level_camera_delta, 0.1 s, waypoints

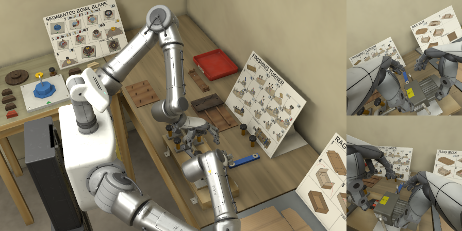R 35 1312 1185, -16 83 53, 92 -6 38, 90, tips 10 -2 134, 25 104 136, 6 104 135, -12 104 131. L 7 1278 1244, 14 98 -16, -92 7 -38, 92, tips 10 2 134, 25 -107 135, 7 -106 135, -11 -43 71. Base. Camera 1492, -6 66 74, 100 9 0

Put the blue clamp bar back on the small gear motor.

R500500500500500500501t500498500i500499500m500501499r500500500 L500500500500500500501t500499500i500501500m500501500r500500500 B501500500
